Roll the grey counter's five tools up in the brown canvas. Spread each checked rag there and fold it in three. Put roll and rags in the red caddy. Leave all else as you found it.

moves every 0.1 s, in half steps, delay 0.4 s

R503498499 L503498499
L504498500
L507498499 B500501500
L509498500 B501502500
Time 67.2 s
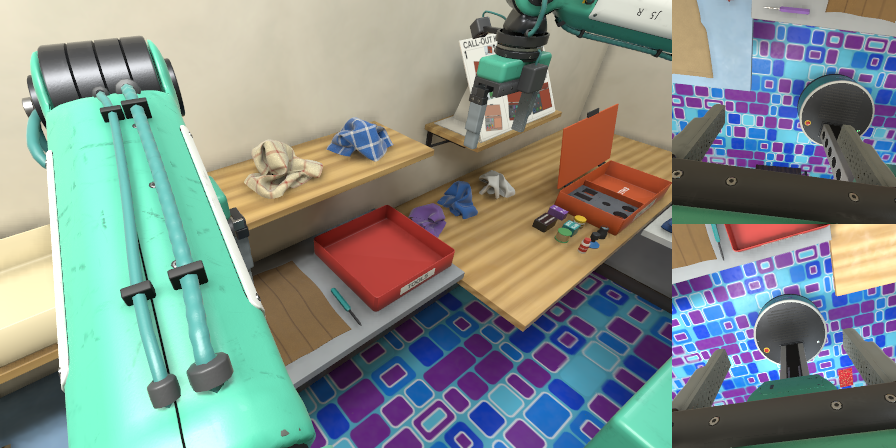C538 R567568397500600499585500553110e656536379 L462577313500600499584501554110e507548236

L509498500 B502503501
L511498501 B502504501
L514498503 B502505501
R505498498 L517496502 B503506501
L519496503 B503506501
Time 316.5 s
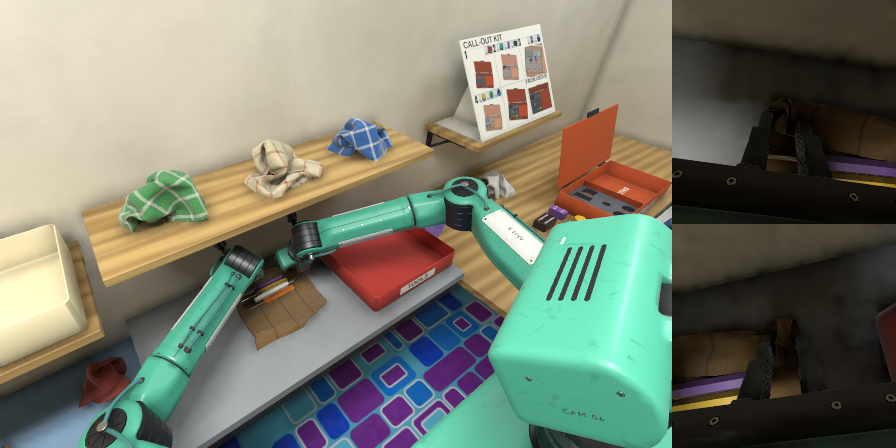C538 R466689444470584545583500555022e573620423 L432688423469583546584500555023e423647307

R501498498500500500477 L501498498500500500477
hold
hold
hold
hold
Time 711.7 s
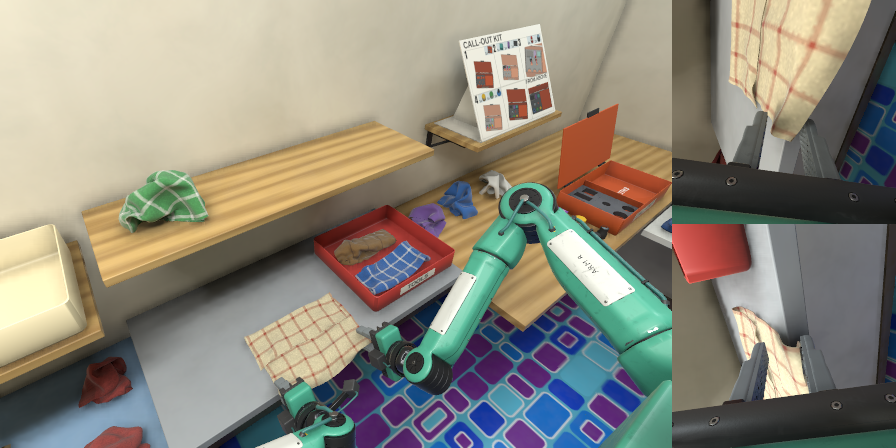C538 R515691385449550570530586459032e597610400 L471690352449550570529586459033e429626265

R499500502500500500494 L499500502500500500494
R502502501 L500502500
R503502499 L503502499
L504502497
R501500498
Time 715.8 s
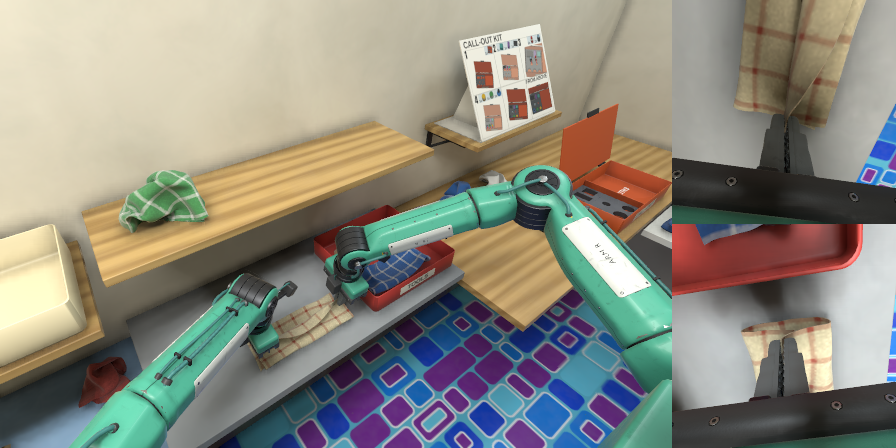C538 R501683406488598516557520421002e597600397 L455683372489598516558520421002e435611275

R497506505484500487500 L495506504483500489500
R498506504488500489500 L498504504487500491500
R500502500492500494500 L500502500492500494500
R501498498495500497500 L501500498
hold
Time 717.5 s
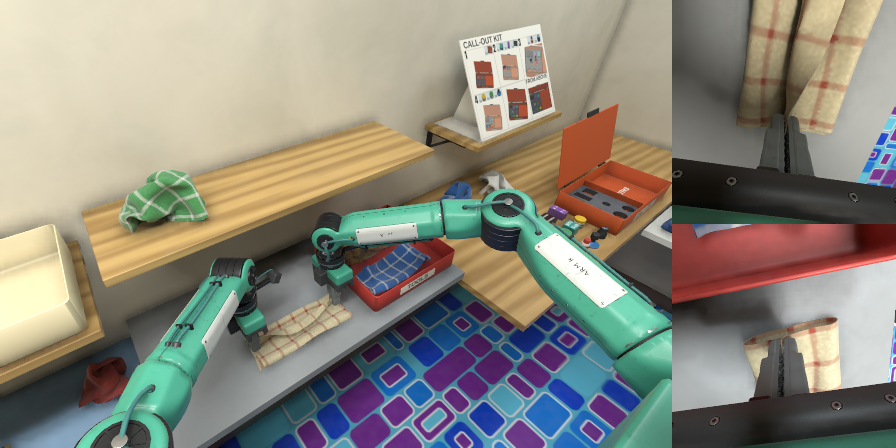C538 R499688409506599491558489420002e585611395 L453687376507599491559489420002e441617288

R504492500482500486500 L502492496481502488500
R504492500482500483500 L502490496481502485500
R504492500481500485500 L500490496481500485500
R504490497482500486500 L502490496481500488500
R505490496487500491500 L504490497487500491500
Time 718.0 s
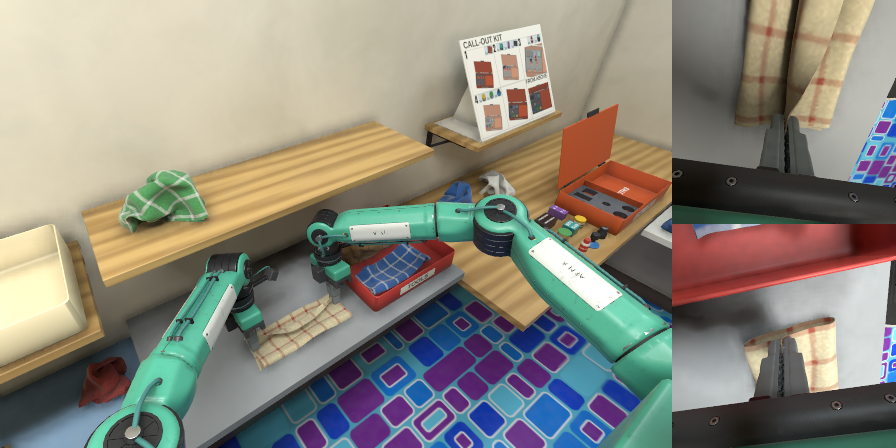C538 R499688410512598482558479421002e581613394 L452686375513598482558478421002e443619291

R505492496492500494500 L503494495491500495500
R504496497496500495500 L503496495495500497500
R502498496
L501496498
hold
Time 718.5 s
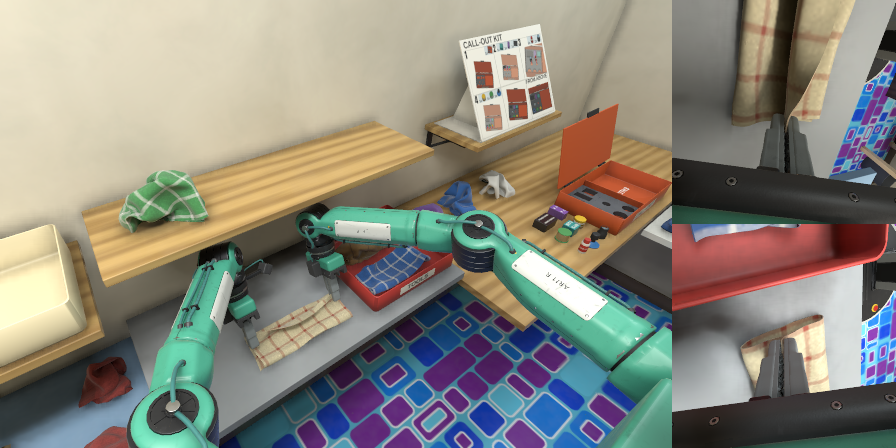C538 R500686410524591467554459426002e570619388 L453684375524591467554459426002e451622301

hold
hold
R504498497497500501500
R503498499496500503500 L501500498501498498500
R503498499494504506500 L501500498503496495500
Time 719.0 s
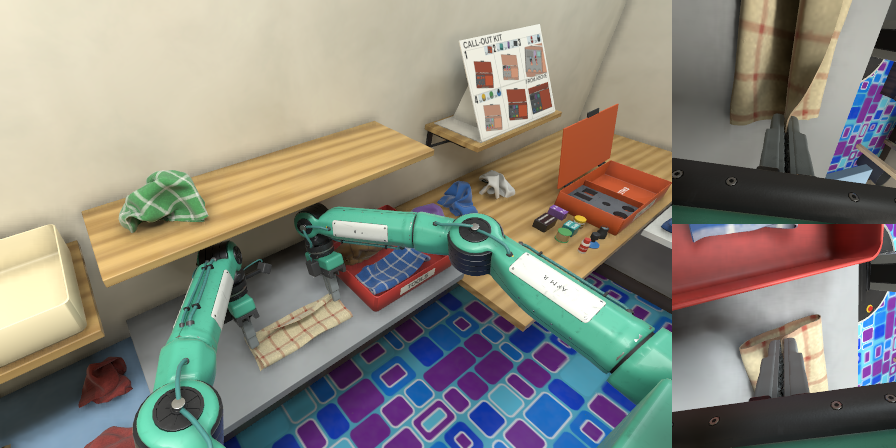C538 R499686410525591466553458426002e569620388 L452684375525591466553458427002e452623301

R502498496493506510500 L501500498505494491500
R502500496491508513500 L503500499508494489500
R501500498489508517500 L501502498509492487500
R500502500490508515500 L500502500509492487500e494508494
R502502501492506511500 L500504500507494490500
R501502498494504508500 L500502500505496496500
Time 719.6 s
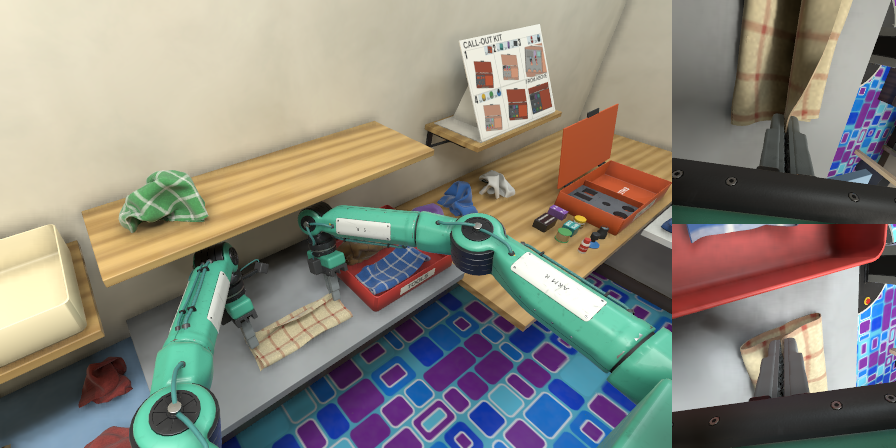C538 R499686410519590461554458427002e573621390 L452684375530590470554458427002e450624299

R503502499 L501502498502498496500
R503502499
L501498498
hold
hold
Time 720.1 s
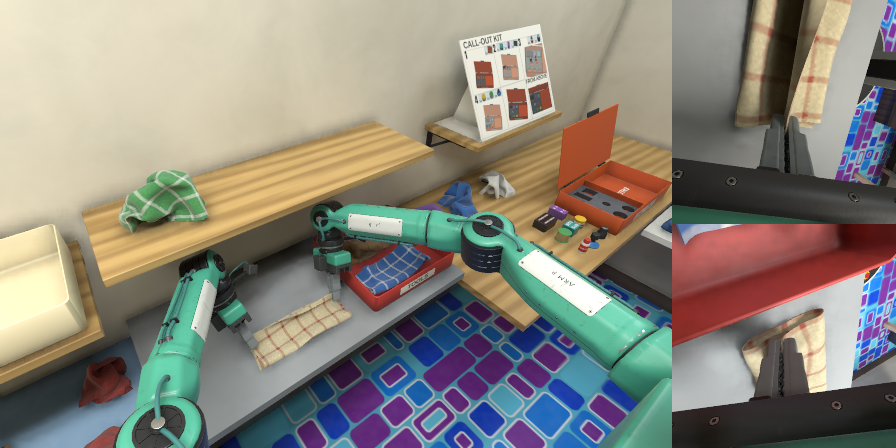C538 R499687410506588453554458427002e577623393 L452686376539589478554458427002e447625296

R503498499500500500510 L501498498501500503510
R502498501503500499508 L501498498501502503508
R500498500506498501500 L500498500503502504500
R496498503511498501507 L498498504507502508507
R497498505514498503500 L494498506510502512500
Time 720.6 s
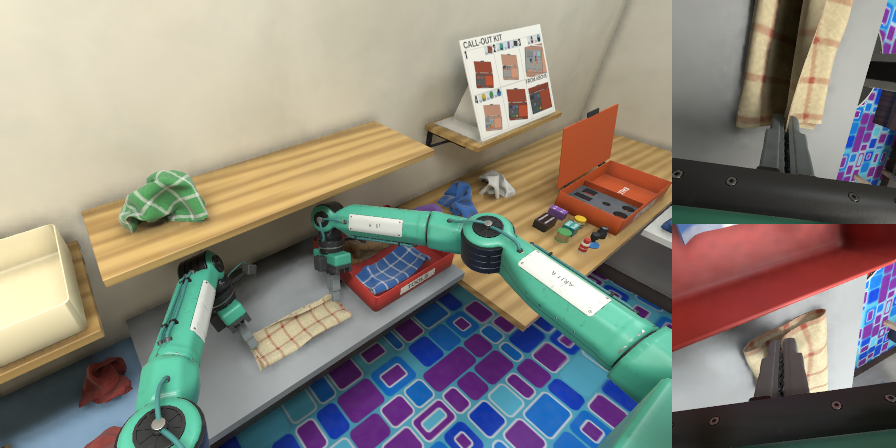C538 R499687410506588453554458427002e577623393 L452686376540589478554458427004e447625296

R494498506517498507507 L494498508511500513507
R495500509518500509500 L494500508514500512500
R493500510517500511500 L495500509516500513500
R494500511518500514500e519484508 L495500509518500514500
R495500509519500515500 L494500508521500516500
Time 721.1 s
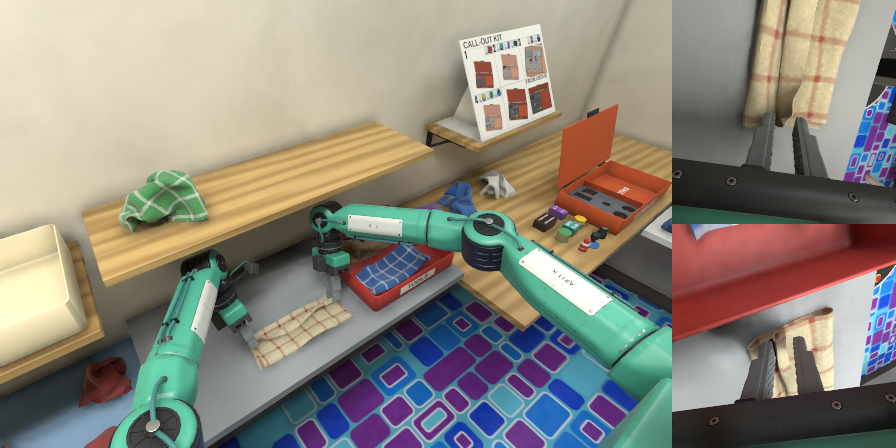C538 R498687412505592462556465424020e579620393 L451686378533593482555466424020e446624294

R495498509521500516500 L494500508523500517500
R495498504523500517504 L494498506523500517504
R498496504525500518500 L496496503523500517500e482484470
R499494502525500518503 L500494500523500517500
R502492501523500517500 L503492499523500517500
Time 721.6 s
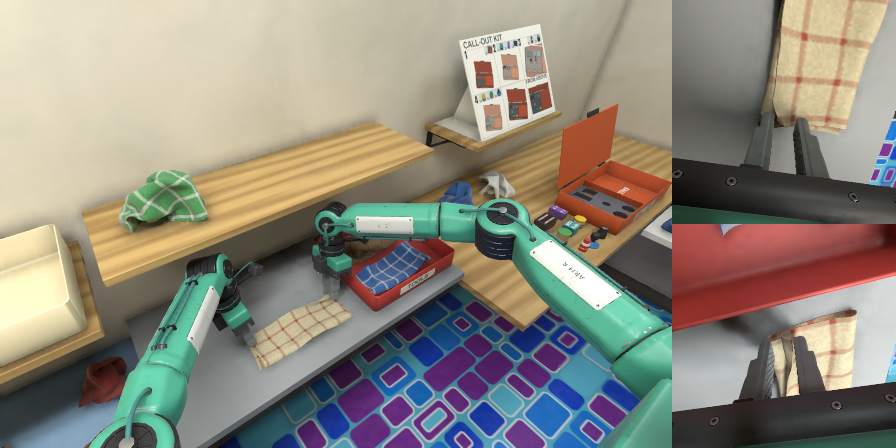C538 R496688415494597479559486420020e587615397 L449687380520598499559487420020e440621287

R503490499523500517500 L502492496523500517500
R505490496523500517500 L503488495523500517500
R504486493521500516500 L506486494521500516503
R506486494518502514500 L506488494519500512500
R506488494514500512500 L503490495513500509500
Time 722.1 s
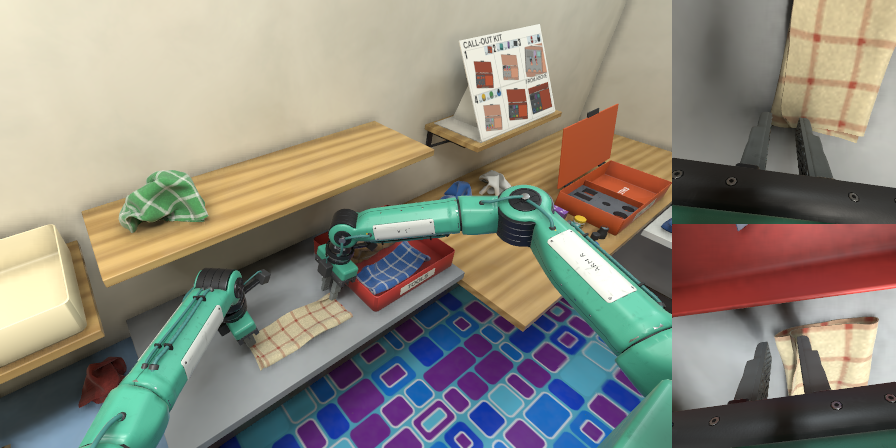C538 R495687416478598501559514420026e597609399 L448686381504598520558515420024e435617277

R505494496508500506500 L502492496508500506500
R501496498504500502500 L504494497
R501496498502500501500 L504498497502500501500
L501498498
hold
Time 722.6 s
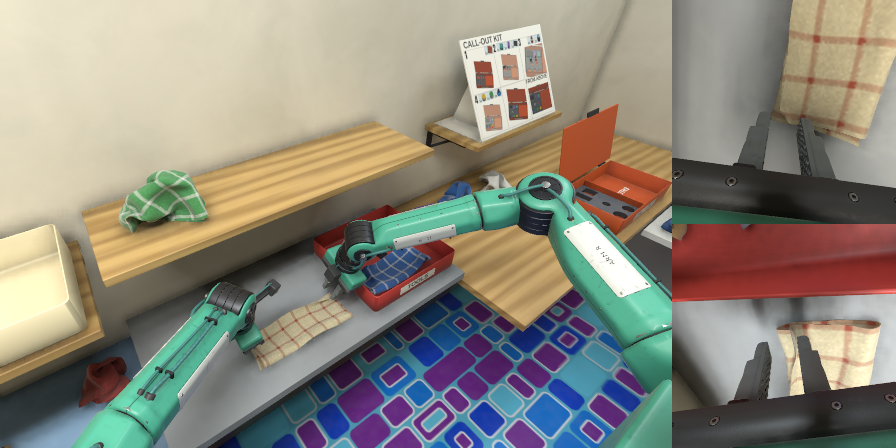C538 R496685415466593517555534424026e603604400 L449683380493593536555534424027e432615271

hold
R501500498 L503498499500498500509
R500500500501500498500
R498502504502502496500e482498495 L501498498499494497500
R497504505505502496500 L502498496499490497500
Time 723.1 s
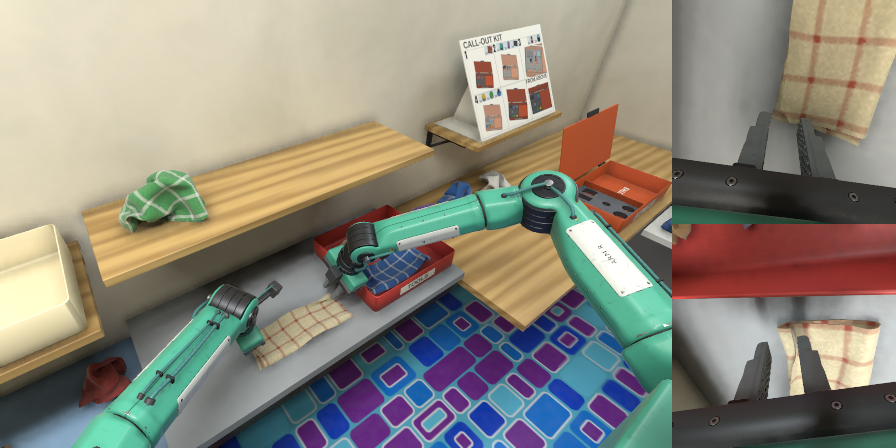C538 R496684415465592518555536425026e603603400 L449683380491592538555536424027e432615270

R496506507506502494500 L504498497499486497500
R494506508506504494500 L504496497499482497500e505496512
R494506508503502495500 L504496497498480495500
R495504509502502496500 L504496497498480495500
R494504511 L504498497498478495500
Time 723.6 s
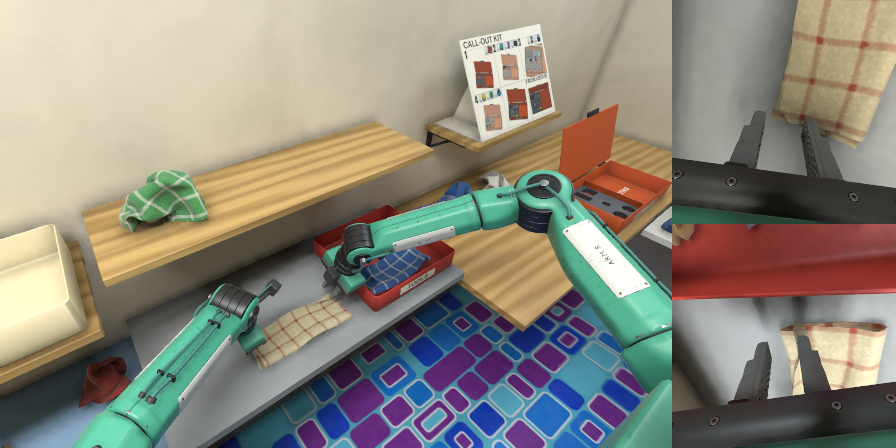C538 R495685416468592521555536425026e601602399 L449683380491592537560535428036e432615270

R494502511 L504496497498476495500
R495500509 L504496497498476495500e507494513
R496496507500500500503 L504496497497476496500
R495492504500498500503 L505496496497478496500
R496488503503498499507 L503496495498478495500
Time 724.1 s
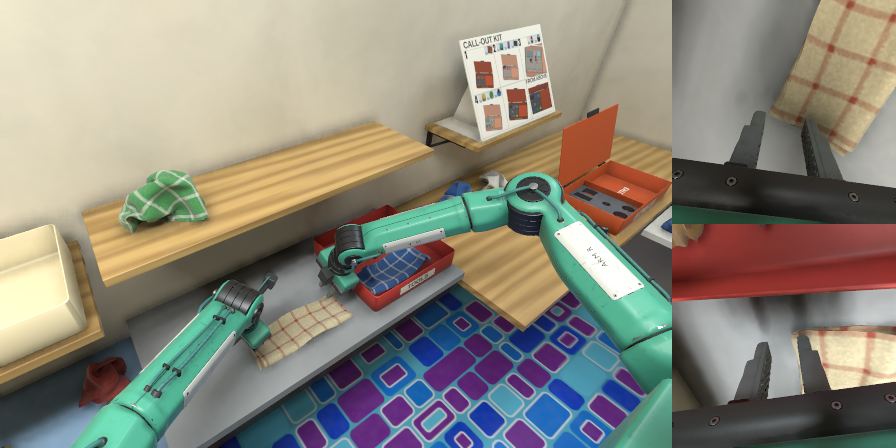C538 R493687419472593523555535424026e596603398 L449683380488593534575531441036e433614272

R501488498504494497500 L502496496498478495500
R503486495503488495500 L504496497498478495500
R504488493504482493500 L505496498498478495500
R504492488505476491500 L505496498498478495500
R505496487506472489500 L505496496497476496500
